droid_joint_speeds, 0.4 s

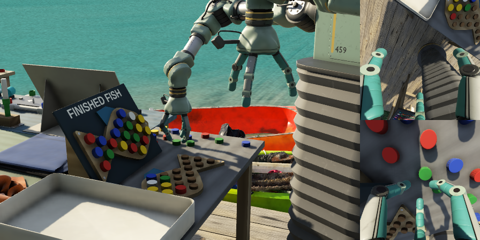R joints 24 91 -66 100 -113 57 28, 271 -568 41, 0 0 -100, -86 50 0, 46, tips 0 -31 146, 26 16 147, -27 15 147. L joints 100 13 -86 97 -119 117 -44, 452 -7 340, 0 0 -100, 0 -100 0, 142, tips 0 82 147, 71 -41 147, -71 -41 147. Torso joints 477. Base. Camera 1198 739 601, -56 -78 -30, -81 58 -1

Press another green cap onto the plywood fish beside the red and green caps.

[-0.03, 0.02, -0.02, -0.12, 0.16, -0.08, -0.16, 0.68, 0.000, 0.000, 0.000, 0.000, 0.000, 0.000, 0.000, 0.000, 0.000, 0.00, 0.00, 0.00, 0.00, 0.00, 0.00, 0.00, 0.00, 0.000, 0.000, 0.000, 0.000, 0.000, 0.000, 0.000, 0.000, 0.000, 0.000, 0.000, 0.000, 0.000]
